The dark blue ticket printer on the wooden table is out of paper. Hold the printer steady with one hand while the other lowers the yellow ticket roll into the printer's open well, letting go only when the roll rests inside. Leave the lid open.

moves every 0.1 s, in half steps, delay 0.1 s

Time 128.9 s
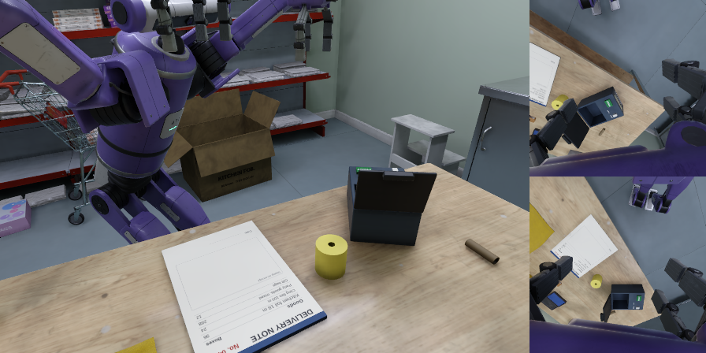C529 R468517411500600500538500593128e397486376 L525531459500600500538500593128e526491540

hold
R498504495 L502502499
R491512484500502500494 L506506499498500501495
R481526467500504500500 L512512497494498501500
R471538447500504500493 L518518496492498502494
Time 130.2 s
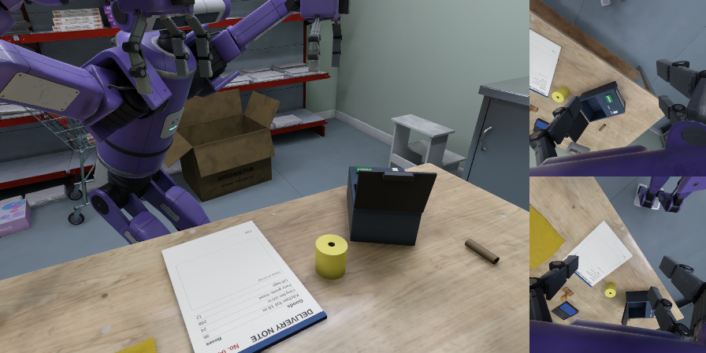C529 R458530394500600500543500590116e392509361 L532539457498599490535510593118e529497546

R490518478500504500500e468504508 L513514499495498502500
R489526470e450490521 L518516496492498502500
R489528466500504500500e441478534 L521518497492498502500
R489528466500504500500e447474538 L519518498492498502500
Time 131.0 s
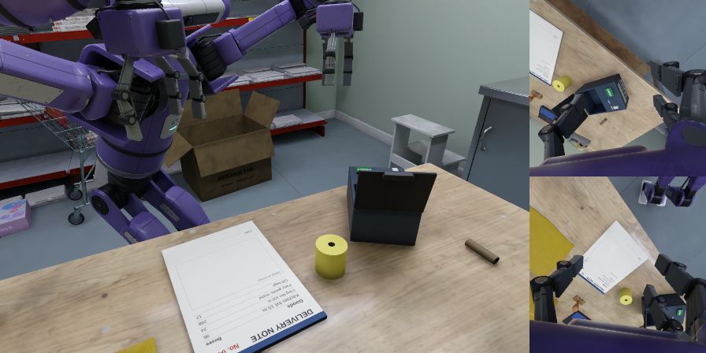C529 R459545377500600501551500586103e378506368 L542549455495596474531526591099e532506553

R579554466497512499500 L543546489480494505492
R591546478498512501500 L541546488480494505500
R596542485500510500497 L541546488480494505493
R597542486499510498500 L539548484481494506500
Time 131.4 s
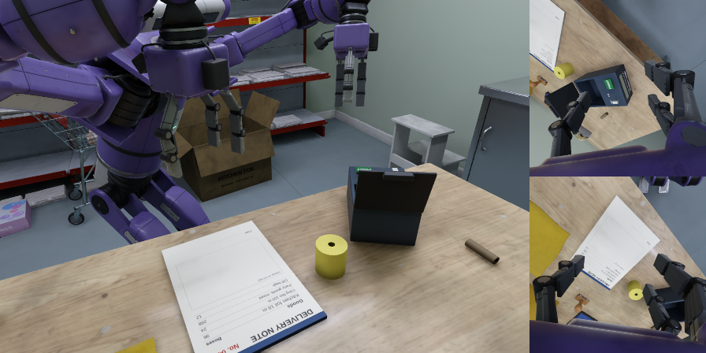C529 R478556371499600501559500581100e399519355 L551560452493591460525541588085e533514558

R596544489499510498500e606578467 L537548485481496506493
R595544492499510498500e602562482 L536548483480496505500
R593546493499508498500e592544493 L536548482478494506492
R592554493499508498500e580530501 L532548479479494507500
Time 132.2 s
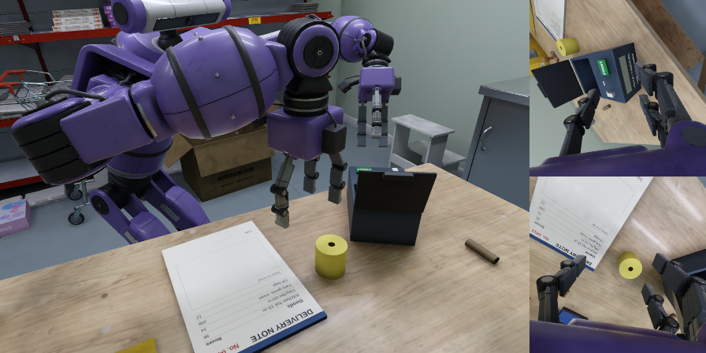C529 R517580368499600501568500574096e437540352 L566581444488575435515566574062e537531560

R557562505499502498500 L513528485488496503500
R537544505 L508518490493498503500
R522526505 L504508494496500502500
R508510503 L499502498
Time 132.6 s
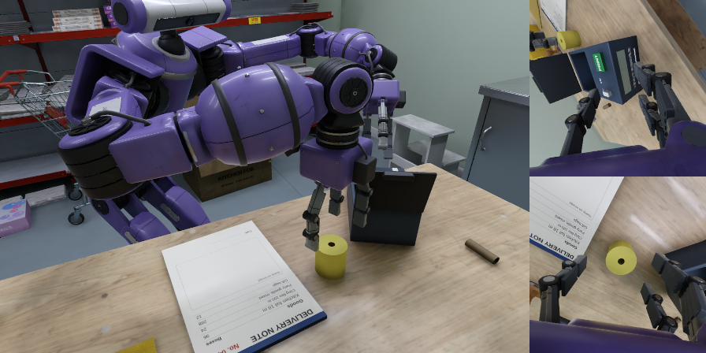C529 R526591368499600500568500573097e445545354 L568585441488571431512570570062e538536559

hold
R500500500
hold
R500504500500500500495 L501502497500500500496
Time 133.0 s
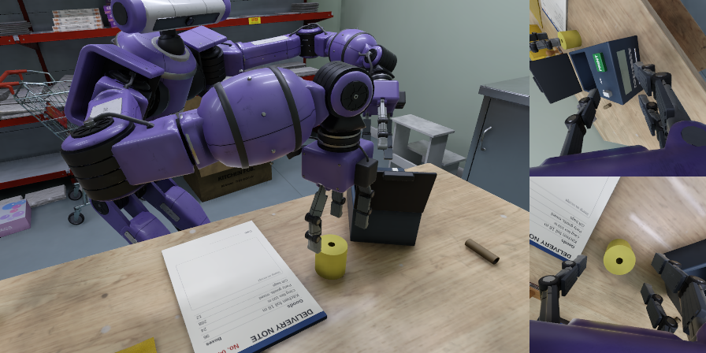C529 R526591368500600500568500573096e445546354 L568585441488571431512571570062e538536559

R501514502 L498508492
R501528502500500500488 L498514486500500500493
R500542500 L495520480
R498546501500500500484 L496524477500500500494e507506481
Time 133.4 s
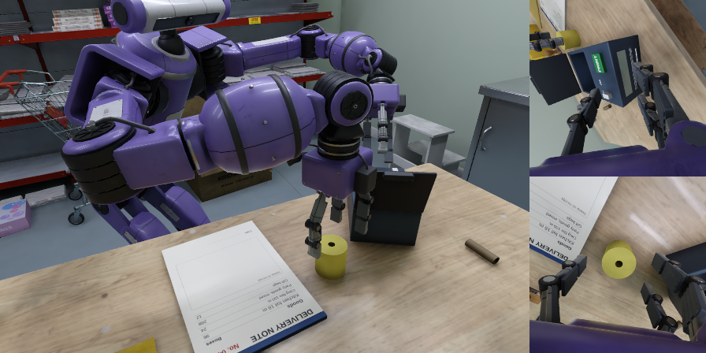C529 R526597369500600500568500573089e444548354 L567588438488571431512571570055e539537557

R498540501 L495526476e506502480
R501528502499500498488 L494522477500500500465e506504480
R501514502 L498516481e504506485
R498506501 L497518488e504512489
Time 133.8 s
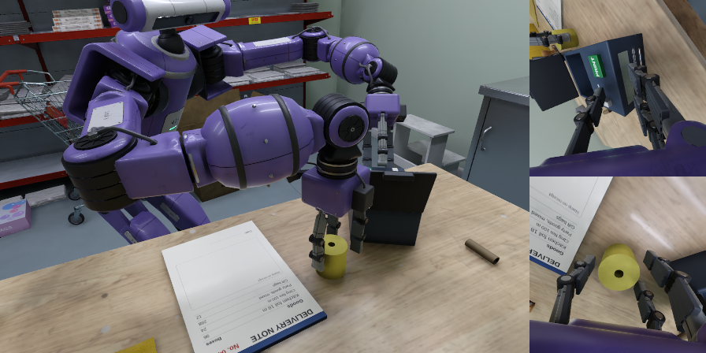C529 R526604369500600500568500573068e444550354 L566593433487571431512571570028e540538552

R502496499500500500500
hold
L500508496
R501502497500500500460 L500508496500500500492
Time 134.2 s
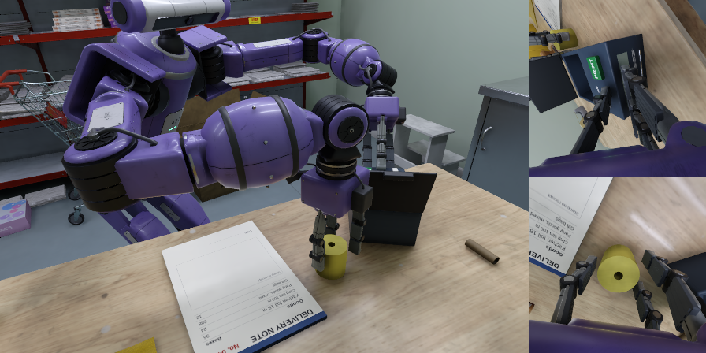C529 R526603369500600500568500573068e444550354 L566593433488571430512571569023e540539552

R501502497500500500460
R502502499500500500460
hold
hold
R501500497500500500460
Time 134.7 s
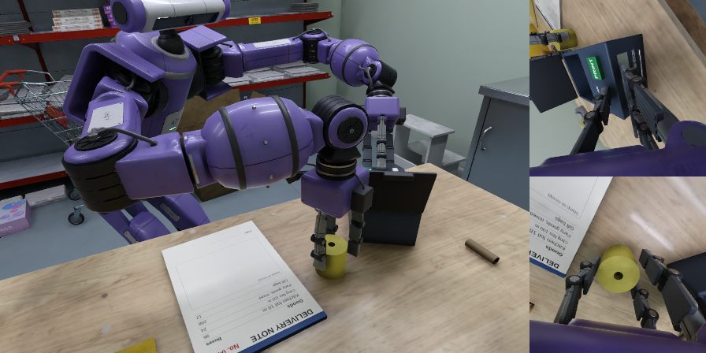C529 R526603369500600500568500573051e444550354 L566593433488571430512571569023e540539552

R499502498500500500490
R499502498500500500490
R502502499501500502490
hold
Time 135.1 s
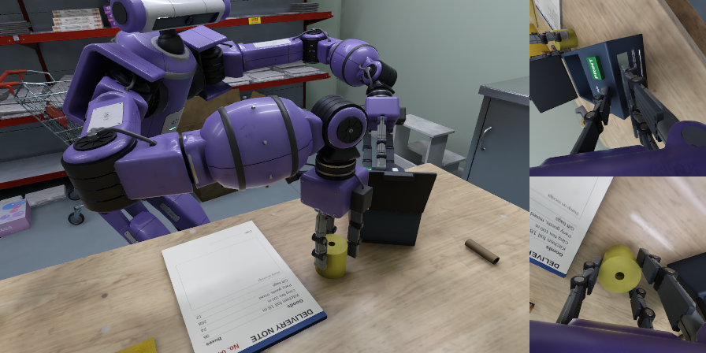C529 R526603369500600500568500573051e444550354 L566593433488570430512571569023e540539552

hold
hold
R501502497
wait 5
R501504497
hold
hold
R501490497
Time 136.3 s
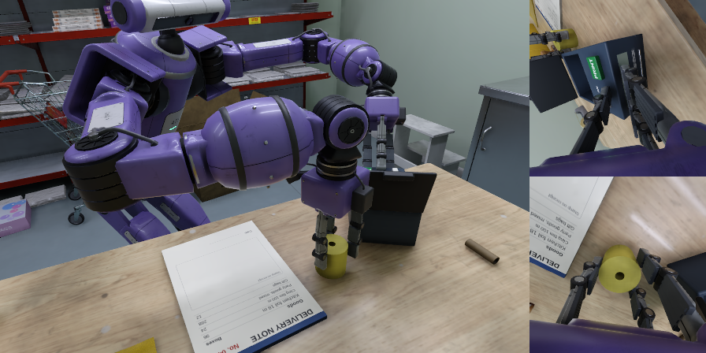C529 R526603369500600500568500573051e444550354 L566593433488570430512571569023e540539552

R499474498
R489448509
R478428523
R471420537500504500500
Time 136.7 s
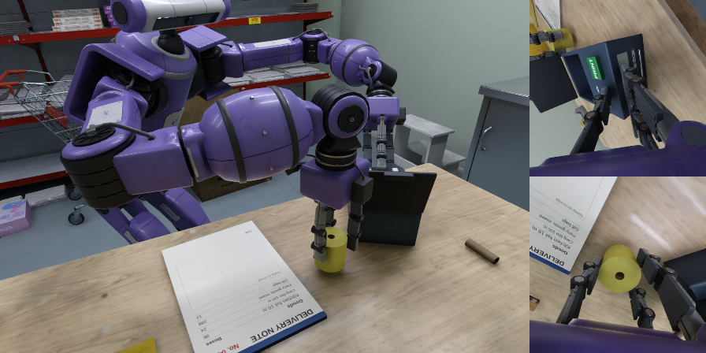C529 R524595371500600500568500573051e443546353 L566593433488570430512571569023e540539552

R471422553502510499500
R487434568501520502500e516466506
R507448578501528502500e537462514
R524464577501534502500e549462520
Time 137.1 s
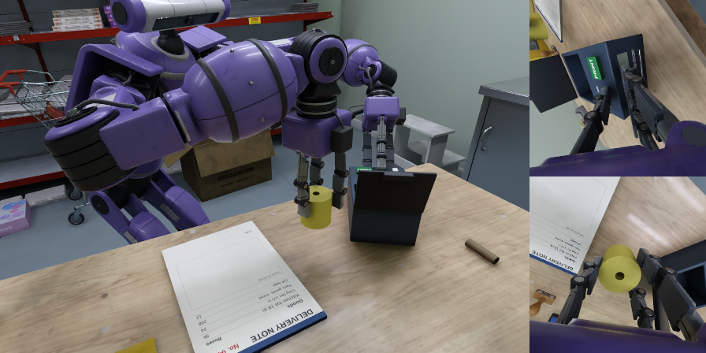C529 R520579384500600499576500565051e446538355 L566593433488571430512571569023e540539552

R534476570503536501500e552472522
R540486559502536499500e558488526
R542490549502534499500e551484525
R547492536502534499500e545476526 Le501504497
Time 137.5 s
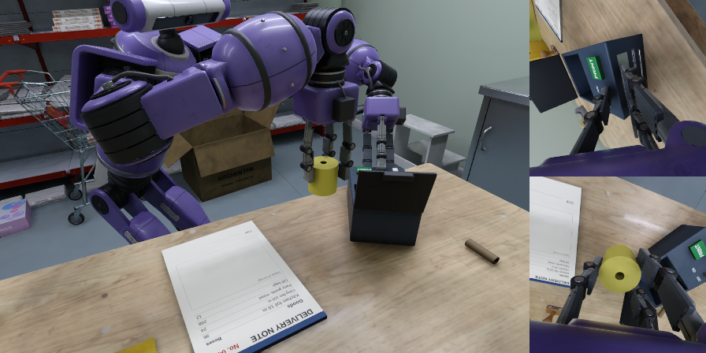C529 R527574399500600500591500541051e458534360 L566593433488571430512571569023e540539552

R551494525500536500500e546484529
R556498512500536500500e546498528
R560498501499536498500e543498527
R562502491499536498500e538496526
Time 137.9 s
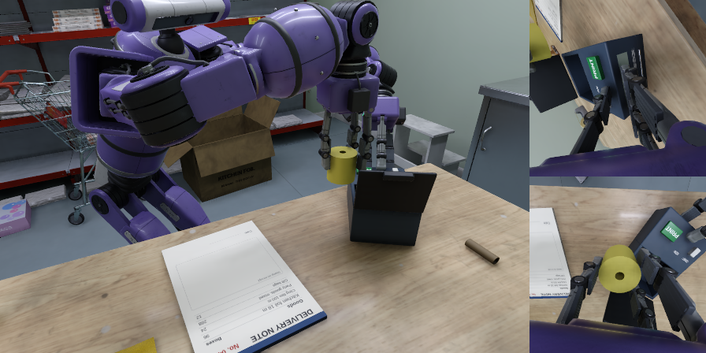C529 R539573403499600500599501514051e468532367 L566593433488570430512571569023e540539552

R566504485499534498500
R566512481501532497500
R565518479499528498500
R547522483499516498500
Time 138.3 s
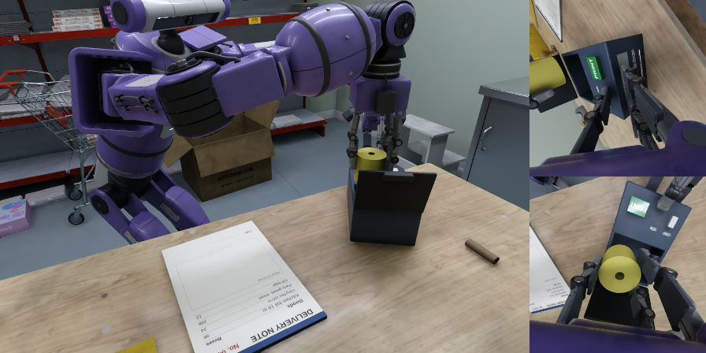C529 R553574401499600501599501488051e478532374 L566593433488570430512571569023e540539552

R530520489
R514514492
R503506497499500498500
hold
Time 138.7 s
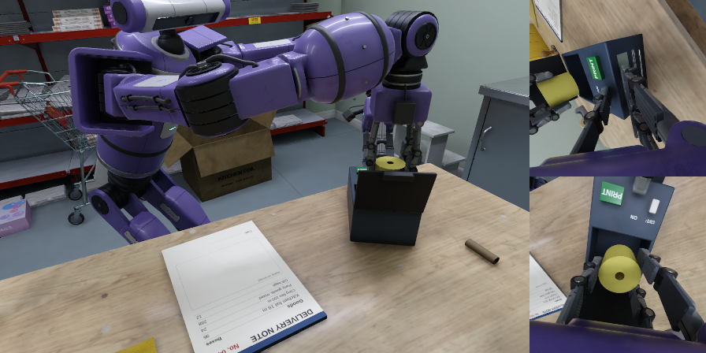C529 R559578399500600500599500483051e479533376 L566593433488570430512571569023e540539552

hold
R501510497
R501524497
R501540497
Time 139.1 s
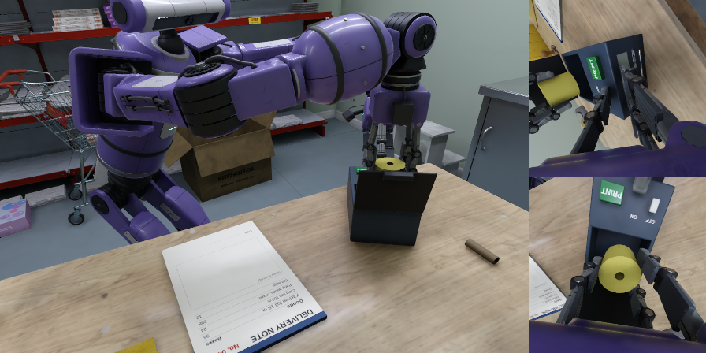C529 R558579399500600500599500483051e479535375 L566593433488570430512571569023e540539552

R502552499
R500560500
R499560498
R501556497
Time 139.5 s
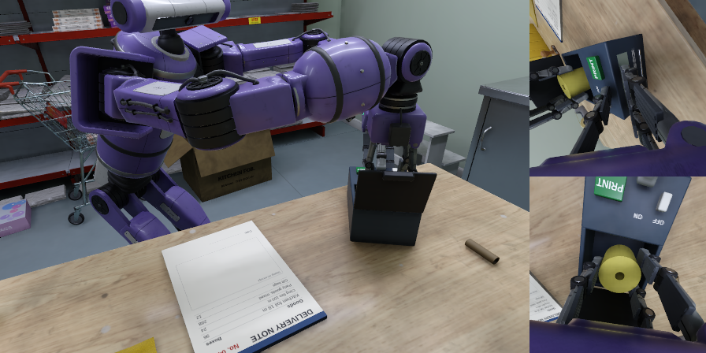C529 R558591399500600500599500483051e478540374 L566593433488570430512571569023e540539552

R502550499
R502536499
R501522497
R501510497
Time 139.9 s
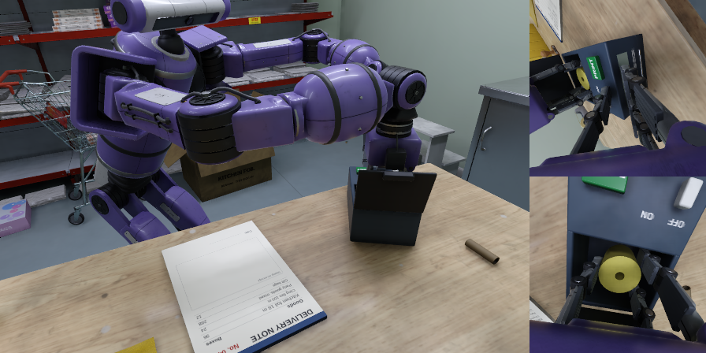C529 R559600399500600500599500483051e478544374 L566593433488570430512571569023e540539552

hold
hold
R499508498500502500512
hold
hold
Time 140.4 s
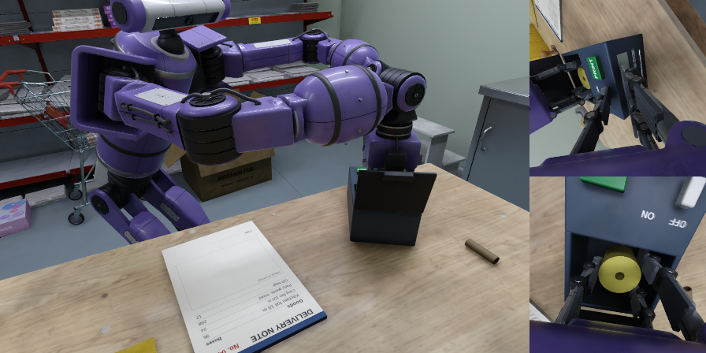C529 R559600399500600499598500483051e478544374 L566593433488570430512571569023e540539552

hold
hold
hold
R501492497
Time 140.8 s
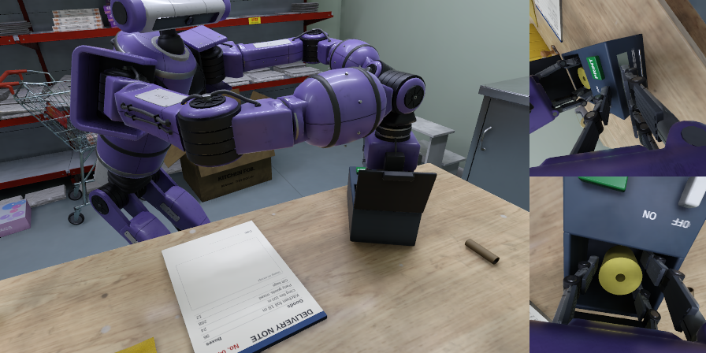C529 R558601399500600500598500483063e478545374 L566593433488570430512571569023e540539552

R502480499
R502458499
R501434497
R500418500 L500502500500500500515
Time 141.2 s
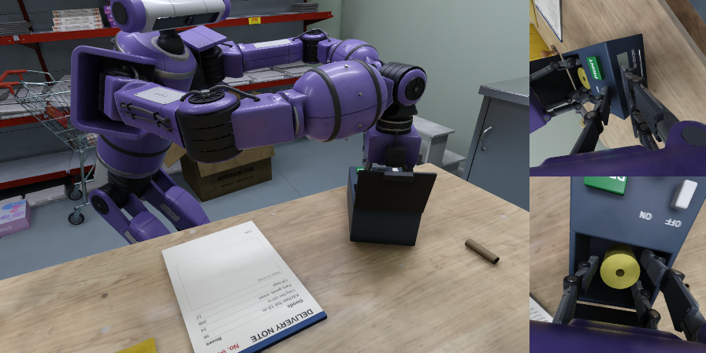C529 R558594399500600500598500482063e478540374 L566593433488570430512571569023e540539552

R500412504 L502494508
R496406511501500502507 L501476526500500500536
R487402519 L498454549
R484402527500498500513e495430513 L495438562502500499540e489482529
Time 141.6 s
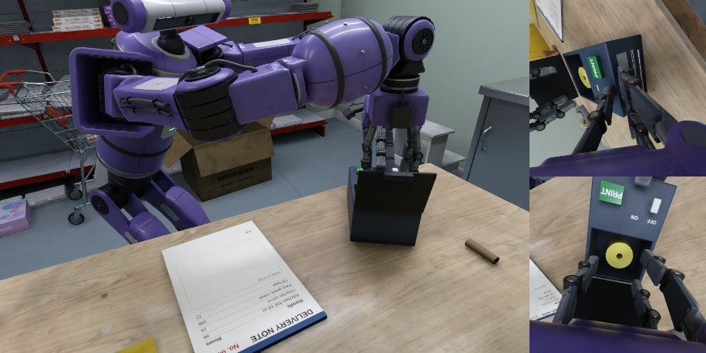C529 R558574400500600500598500482063e479531376 L567590437488570430512571569018e538537558

R482406528e491418515 L491436561502500499540e476462553
R484424523500500500513e493436514 L493448552500500500528e475460547
R487452515e496462511 L494466536
R497472508e497474508 L499482516
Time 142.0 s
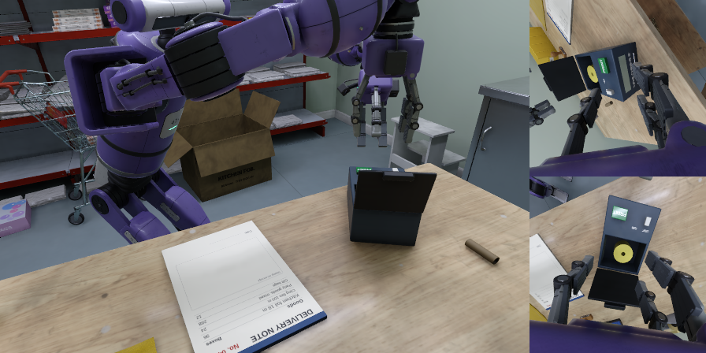C529 R554555406500600500599500483078e477516379 L565577449488571430512571570057e533530568

L500496504
L500498500
R500500500
hold
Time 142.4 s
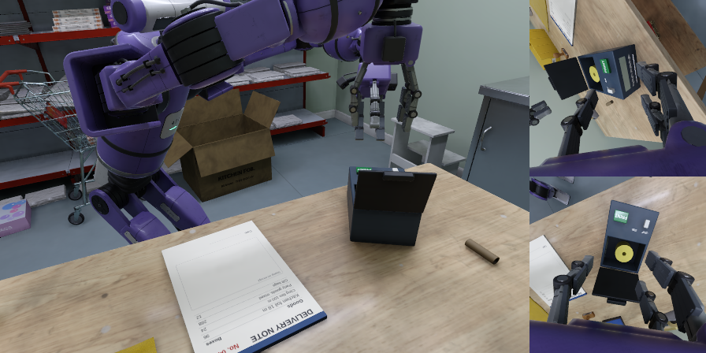C529 R554553406500600500599500483078e477515379 L565576451488571431512570570069e533530568

hold
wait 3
R499498503
hold
R500500500
